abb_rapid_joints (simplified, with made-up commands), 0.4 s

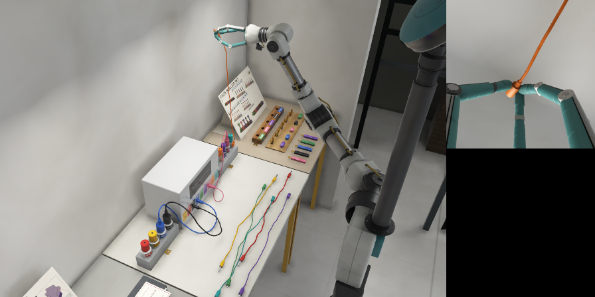R joints 99 42 -35 65 52 -67 -85, 816 -502 1629, 98 3 -17, -3 100 0, 6, tips 0 -21 197, 2 1 200, -4 0 201. Torso joints 431. Base. Camera -9 978 2341, 37 -69 -62, -88 -47 0
MoveAbsJ [98.9,42.3,-34.7,65.3,51.7,-66.9,-85.2], v10, fine, tool0;
g_MoveTo 6.0;
Set_thumb [0.0,-21.1,197.3];
Set_index [2.4,0.7,199.8];
Set_middle [-4.5,0.5,200.7];
Set_torso [431.3];
Set_base [0.0,0.0,0.0];

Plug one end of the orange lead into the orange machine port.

MoveAbsJ [99.8,41.9,-34.9,64.2,51.6,-66.9,-85.5], v20, fine, tool0;
g_MoveTo 30.6;
Set_thumb [0.0,-3.7,192.1];
Set_index [-25.8,-14.4,184.6];
Set_middle [26.6,-15.6,183.6];
Set_base [0.1,0.0,0.0];
